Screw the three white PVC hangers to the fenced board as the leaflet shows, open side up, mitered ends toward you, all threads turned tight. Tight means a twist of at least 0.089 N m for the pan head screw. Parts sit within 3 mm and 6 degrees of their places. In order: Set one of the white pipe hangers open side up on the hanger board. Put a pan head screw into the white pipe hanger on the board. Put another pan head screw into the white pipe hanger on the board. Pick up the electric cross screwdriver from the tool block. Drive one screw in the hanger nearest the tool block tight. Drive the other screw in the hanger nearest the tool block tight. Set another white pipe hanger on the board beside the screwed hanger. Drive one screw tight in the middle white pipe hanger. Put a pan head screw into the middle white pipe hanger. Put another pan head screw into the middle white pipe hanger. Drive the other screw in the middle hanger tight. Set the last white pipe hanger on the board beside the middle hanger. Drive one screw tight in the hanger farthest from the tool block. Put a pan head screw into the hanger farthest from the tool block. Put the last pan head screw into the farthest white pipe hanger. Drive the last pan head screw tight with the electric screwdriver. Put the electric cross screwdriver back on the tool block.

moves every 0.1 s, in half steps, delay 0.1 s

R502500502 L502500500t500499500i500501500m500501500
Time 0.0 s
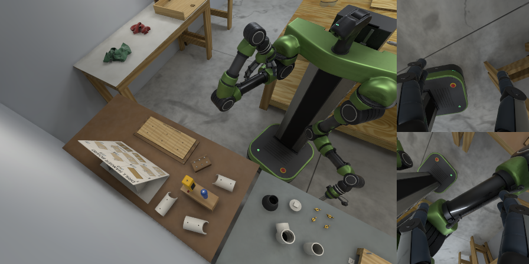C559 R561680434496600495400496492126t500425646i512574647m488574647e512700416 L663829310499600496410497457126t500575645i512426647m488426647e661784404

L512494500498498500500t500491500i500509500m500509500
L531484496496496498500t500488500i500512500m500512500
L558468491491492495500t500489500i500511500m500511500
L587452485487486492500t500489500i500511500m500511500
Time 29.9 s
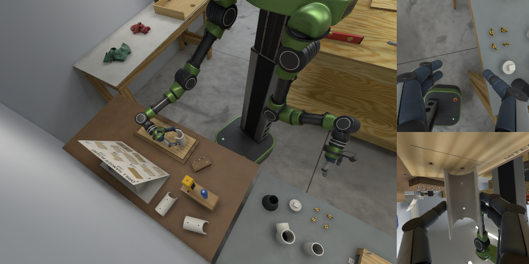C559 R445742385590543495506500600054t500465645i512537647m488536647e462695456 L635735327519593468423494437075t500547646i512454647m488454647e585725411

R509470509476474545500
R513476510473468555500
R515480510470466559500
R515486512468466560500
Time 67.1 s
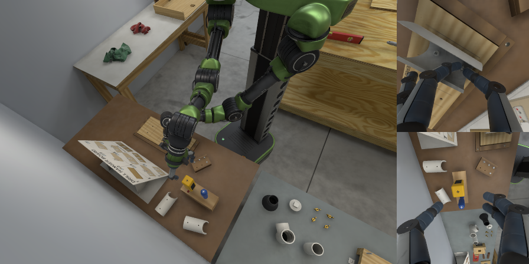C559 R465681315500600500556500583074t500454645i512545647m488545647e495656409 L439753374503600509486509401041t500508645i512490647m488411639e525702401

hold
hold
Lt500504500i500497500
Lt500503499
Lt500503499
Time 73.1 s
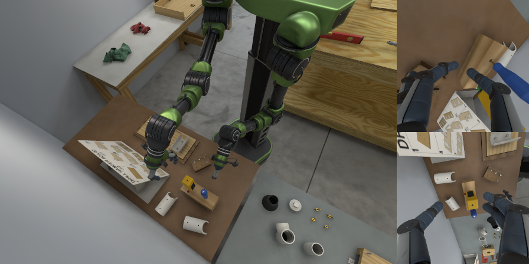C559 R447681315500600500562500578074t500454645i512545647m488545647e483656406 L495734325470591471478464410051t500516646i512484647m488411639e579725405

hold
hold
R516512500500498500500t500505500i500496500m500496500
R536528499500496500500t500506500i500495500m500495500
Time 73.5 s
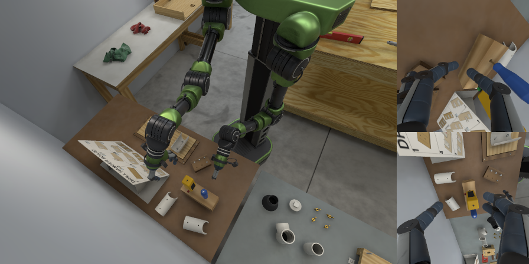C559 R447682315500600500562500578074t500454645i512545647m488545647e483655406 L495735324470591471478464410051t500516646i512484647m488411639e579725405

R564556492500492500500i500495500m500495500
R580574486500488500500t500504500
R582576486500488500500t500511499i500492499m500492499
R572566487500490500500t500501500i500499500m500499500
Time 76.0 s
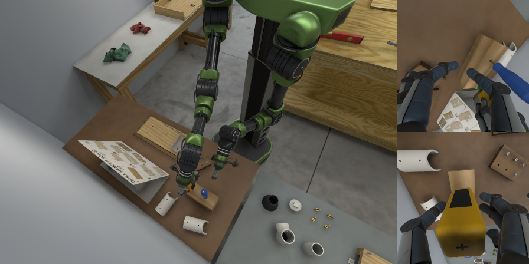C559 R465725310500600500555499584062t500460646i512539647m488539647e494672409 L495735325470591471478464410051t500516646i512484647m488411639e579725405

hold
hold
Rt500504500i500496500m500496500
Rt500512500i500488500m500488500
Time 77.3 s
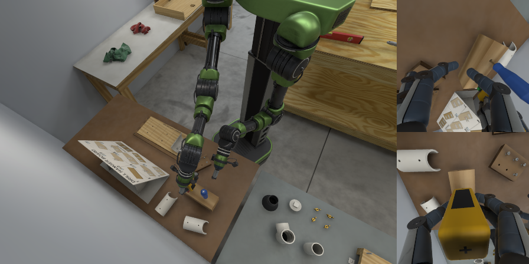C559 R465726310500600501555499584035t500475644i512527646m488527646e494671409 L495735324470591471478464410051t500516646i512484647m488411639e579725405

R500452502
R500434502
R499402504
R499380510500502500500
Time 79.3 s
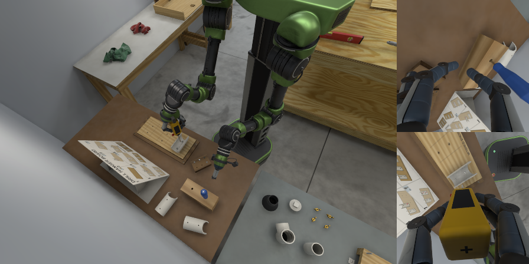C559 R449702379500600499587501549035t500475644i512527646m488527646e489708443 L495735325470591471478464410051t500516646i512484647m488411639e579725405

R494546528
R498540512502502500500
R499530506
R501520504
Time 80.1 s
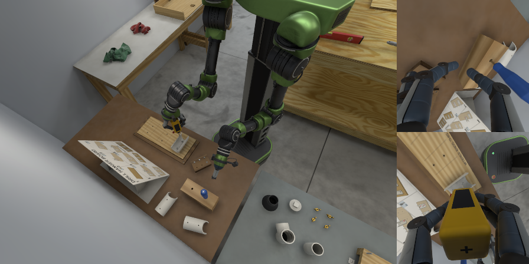C559 R447711386500600500589500545035t500475644i512527646m488527646e492713451 L495734325470591471478464410051t500516646i512484647m488411639e579725405

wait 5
Rt500531486m500470488
R502498502
R502510500500500498500
R500526500501500496500
R500532498
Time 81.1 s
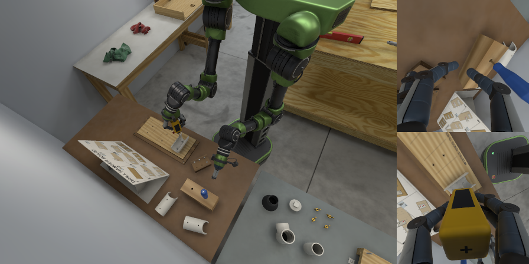C559 R447712386500600500589500545035t500475644i512527646m488527646e492713451 L495735325470591471478464410051t500516646i512484647m488411639e579725405

R500532500502500496500
R500524500
R502516502
R502508502
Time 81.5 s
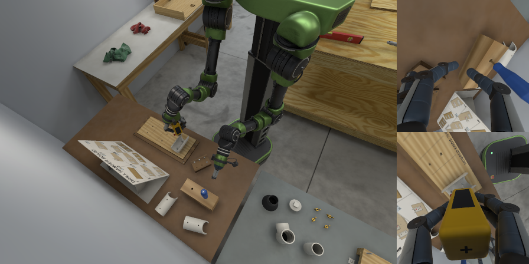C559 R447717385502600501589498545035t500475644i512527646m488527646e492714453 L495735325470591471478464410051t500516646i512484647m488411639e579725405

hold
R502500502
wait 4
R502502502
R502508502
R502512502
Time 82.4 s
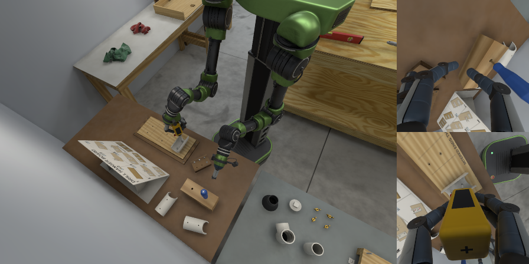C559 R447719385502600501589497545035t500475644i512527646m488527646e493715454 L495735325470591471478464410051t500516646i512484647m488411639e579725405

R502514502
hold
R499514504
R499514504
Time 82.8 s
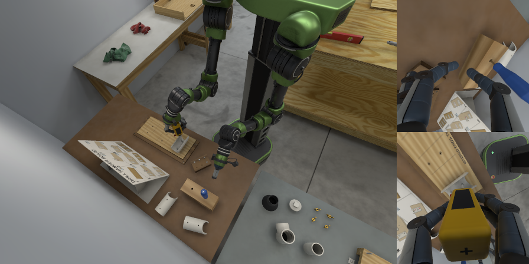C559 R447719385502600501589498545035t500475644i512527646m488527646e493715454 L495734325470591471478464410051t500516646i512484647m488411639e579725405

hold
R501514504
hold
hold
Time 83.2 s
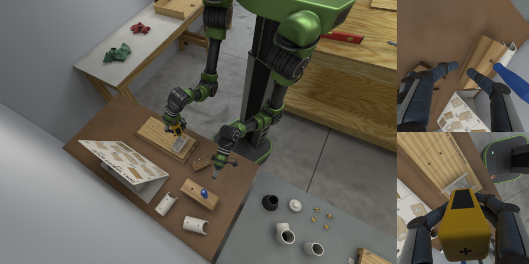C559 R447719385502600501589498545035t500475644i512527646m488527646e493715454 L495734325470591471478464410051t500516646i512484647m488411639e579725405

hold
R502514502
hold
hold
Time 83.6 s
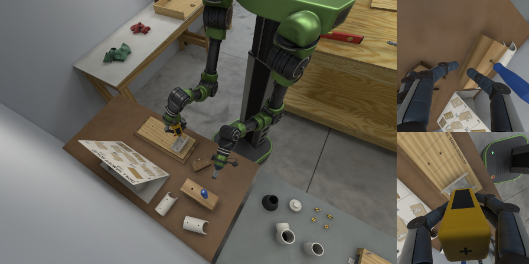C559 R447720385502600501589498545035t500475644i512527646m488527646e493715454 L495735325470591471478464410051t500516646i512484647m488411639e579725405

R501514504
hold
hold
Rt500531487i500471488
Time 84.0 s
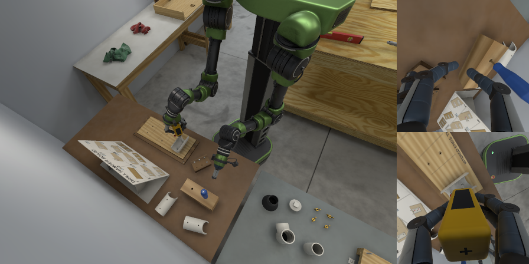C559 R447720385502600501589498545035t500475644i512527646m488527646e493715454 L495734325470591471478464410051t500516646i512484647m488411639e579725405

R502512502
R502514502
hold
hold
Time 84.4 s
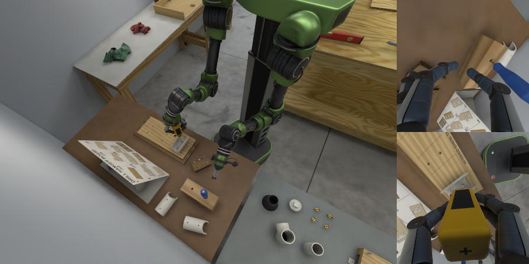C559 R447720385502600501589498545035t500475644i512527646m488527646e493715455 L495734325470591471478464410051t500516646i512484647m488411639e579725405

R501512504
R501514504
hold
hold
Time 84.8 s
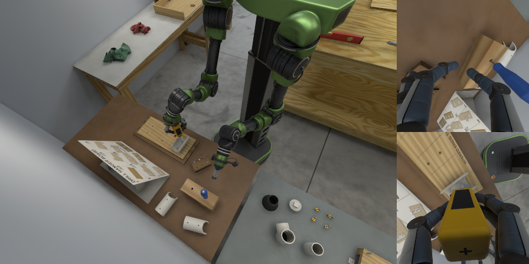C559 R447721385502600501589498545035t500475644i512527646m488527646e493715455 L495734325470591471478464410051t500516646i512484647m488411639e579725405

hold
R502514502
hold
hold
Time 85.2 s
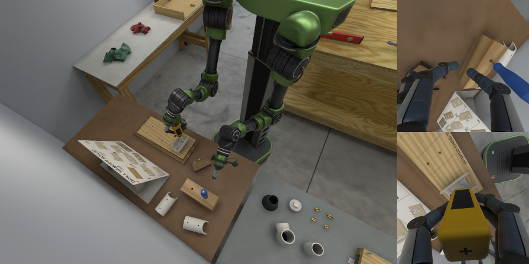C559 R447721385502600501589498545035t500475644i512527646m488527646e493715455 L495734325470591471478464410051t500516646i512484647m488411639e579725405

R501514504
hold
hold
hold
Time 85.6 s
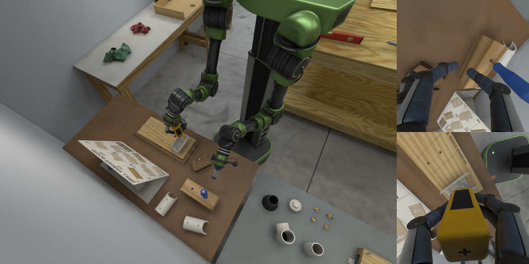C559 R447721385502600501589498546035t500474644i512526645m488527646e493715455 L495734325470591471478464410051t500516646i512484647m488411639e579725405

hold
R501516504
hold
R501514504
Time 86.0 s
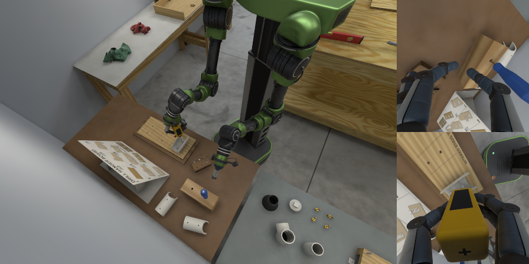C559 R447721385502600501588498547035t500474644i512526645m488527646e493715455 L495734325470591471478464410051t500516646i512484647m488411639e579725405

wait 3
R501516504
hold
hold
R501508504500494498500t500533484i500473491m500472490
R501502504500484498500
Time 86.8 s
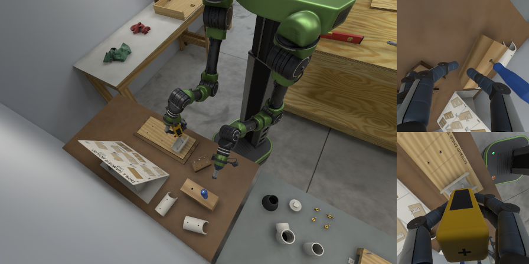C559 R447721385502600501588498547035t500474644i512526645m488527646e493715455 L495734325470591471478464410051t500516646i512484647m488411639e579725405

R501498504500482498500
R501492504
R501484504
R502476502
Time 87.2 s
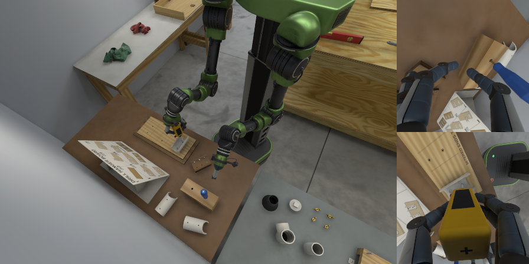C559 R447721385503600501584497554035t500475644i512527646m488527646e493716456 L494735325470591471478464410051t500516646i512484647m488411639e579725405

R500462500500502502500
R497456494500504502500
R483458476500510502500
R471466458500514500500
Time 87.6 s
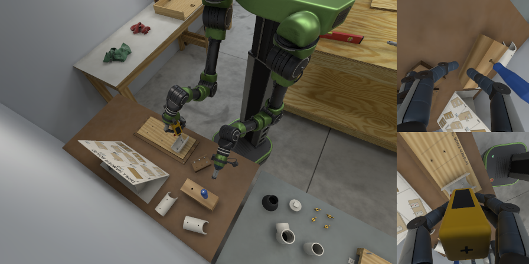C559 R447716385502600501584498553035t500475644i512527646m488527646e492714454 L495734325470591471478464410051t500516646i512484647m488411639e579725405

R466476451500516500500
R470482454498514500500
R476488465498512502500
R483490476498510502500t500532485i500471489
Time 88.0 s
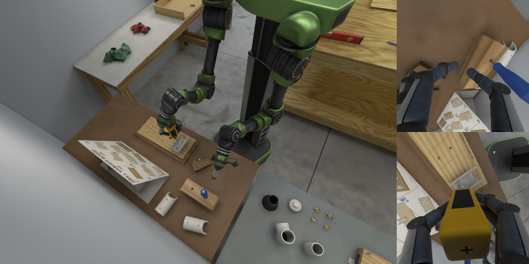C559 R442713377502600501588498547035t500475644i512527646m488527646e488710447 L495735324470591471478464410051t500516646i512484647m488411639e579725405

R490492485
R493494489
hold
R498496498500502500500
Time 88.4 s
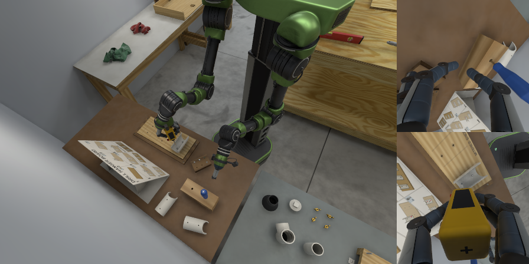C559 R440712375502600500590498544035t500475644i512527646m488527646e487708444 L495734325470591471478464410051t500516646i512484647m488411639e579725405

hold
hold
hold
hold
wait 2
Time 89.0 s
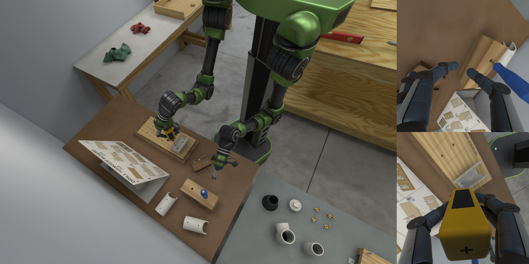C559 R440712374502600501590498543035t500475644i512527646m488527646e487707443 L495734325470591471478464410051t500516646i512484647m488411639e579725405

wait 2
R500512500500498500500
R500526500500496500500
R500532500
R502528500500496500500
R502520500
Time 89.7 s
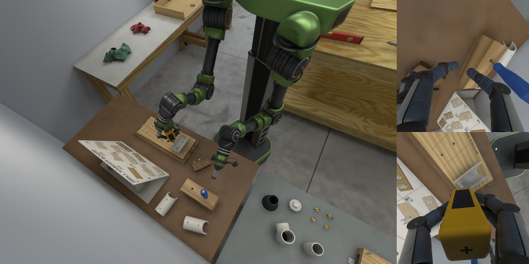C559 R440715374502600501590498544035t500475644i512527646m488527646e487708444 L495735325470591471478464410051t500516646i512484647m488411639e579725405

R502516502
hold
hold
R502498502500500500500
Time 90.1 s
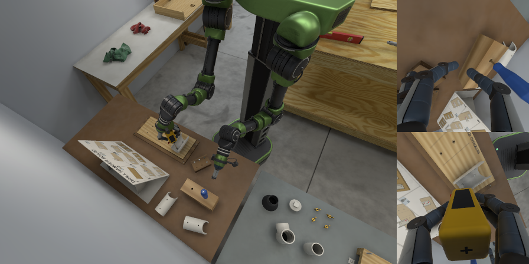C559 R440719374502600501589498545035t500475644i512527646m488527646e488709446 L495734325470591471478464410051t500516646i512484647m488411639e579725405

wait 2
R500500502
R500504502
R502510502
R502512502
R502514502
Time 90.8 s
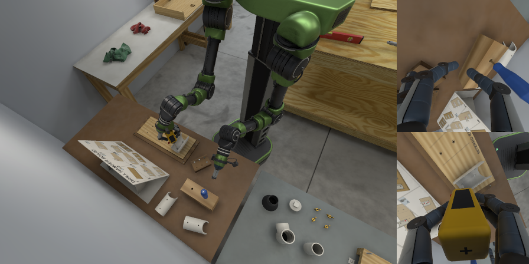C559 R440719374502600501589498545035t500475644i512527646m488527646e488709446 L495734325470591471478464410051t500516646i512484647m488411639e579725405

hold
R499516504
hold
hold
